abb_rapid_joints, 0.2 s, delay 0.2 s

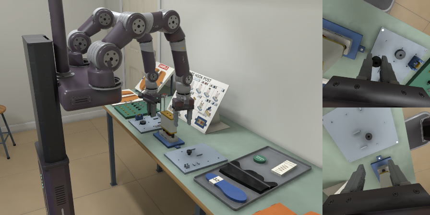R joints -7 48 27 90 0 14 -71, 444 -142 154, 0 0 -100, -98 21 0, 56. L joints -9 49 41 80 -2 10 23, 416 134 104, 0 1 -100, -22 97 1, 22. Torso joints 916. Base. Camera -273 -1250 742, 44 82 -36, 88 -47 1
T_ROB_R: MoveAbsJ [-7.1,48.4,26.8,90.0,0.1,14.5,-71.0], vmax, fine, tool0;
T_ROB_R: g_MoveTo 56.4;
T_ROB_L: MoveAbsJ [-8.9,48.8,41.2,80.3,-1.6,9.9,23.3], vmax, fine, tool0;
T_ROB_L: g_MoveTo 22.2;
Set_torso [916.2];
Set_base [0.0,0.0,0.0];

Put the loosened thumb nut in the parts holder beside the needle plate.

T_ROB_R: MoveAbsJ [-19.3,46.0,24.0,88.8,0.5,21.4,-70.8], vmax, fine, tool0;
T_ROB_L: MoveAbsJ [-6.4,60.5,42.3,72.2,-3.1,4.7,24.4], vmax, fine, tool0;
T_ROB_L: g_MoveTo 0.5;
Set_base [-0.2,0.0,0.0];
